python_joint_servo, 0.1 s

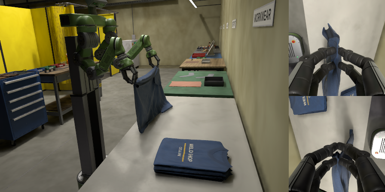R joints 24 -39 84 92 123 155 -83, 428 -309 1161, 38 0 -93, -93 2 -38, 0, tips 18 -3 147, 18 6 148, -18 10 146, -18 -6 147. L joints 21 -39 87 87 127 150 -79, 442 298 1160, 37 0 -93, 93 -2 37, 1, tips 17 8 146, 18 -9 145, -18 -8 147, -18 10 146. Torso joints 836. Base. Camera 871 -1580 1448, -27 92 -28, 96 27 -5
right.servo_j([0.414, -0.681, 1.460, 1.605, 2.150, 2.710, -1.453])
right.gripper.move(0.000)
right.move_thumb(0.018, -0.003, 0.147)
right.move_index(0.018, 0.006, 0.148)
right.move_middle(-0.018, 0.010, 0.146)
right.move_ring(-0.018, -0.006, 0.147)
left.servo_j([0.364, -0.686, 1.520, 1.515, 2.209, 2.624, -1.379])
left.gripper.move(0.001)
left.move_thumb(0.017, 0.008, 0.146)
left.move_index(0.018, -0.009, 0.145)
left.move_middle(-0.018, -0.008, 0.147)
left.move_ring(-0.018, 0.010, 0.146)
torso.move(0.836)
base.move(0.000, 0.000, 0.000)

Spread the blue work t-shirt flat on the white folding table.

right.servo_j([0.419, -0.693, 1.467, 1.613, 2.150, 2.713, -1.459])
right.move_thumb(0.018, 0.023, 0.130)
right.move_index(0.018, -0.032, 0.121)
right.move_middle(-0.018, -0.023, 0.125)
right.move_ring(-0.018, 0.029, 0.123)
left.servo_j([0.369, -0.699, 1.523, 1.528, 2.210, 2.627, -1.382])
left.gripper.move(0.000)
left.move_thumb(0.018, -0.016, 0.132)
left.move_index(0.018, 0.024, 0.125)
left.move_middle(-0.018, 0.027, 0.123)
left.move_ring(-0.018, -0.026, 0.124)
base.move(-0.006, 0.000, 0.000)
